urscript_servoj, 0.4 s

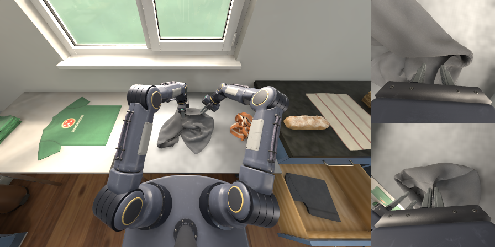R joints 9 63 10 62 1 56 21, 619 -120 434, 0 50 -87, -43 -78 -45, 6. L joints -20 69 -9 57 -7 58 109, 607 13 427, 0 -8 -100, 100 -4 0, 36. Torso joints 555. Base. Head 0 55. Camera 47 -1 1111, 57 0 -82, 0 -100 0
servoj([0.1502, 1.0916, 0.1697, 1.0842, 0.0225, 0.9801, 0.3600]) # right
rq_move(242) # right
servoj([-0.3526, 1.2128, -0.1586, 1.0009, -0.1267, 1.0136, 1.8970]) # left
rq_move(170) # left
set_torso([0.555])
set_base([0.000, 0.000, 0.0000])
set_head([-0.0007, 0.9614])

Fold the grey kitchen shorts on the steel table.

rq_move(238) # right
servoj([-0.3511, 1.2523, -0.1708, 1.0019, -0.1314, 0.9797, 1.9040]) # left
rq_move(177) # left
set_head([-0.0033, 0.9609])
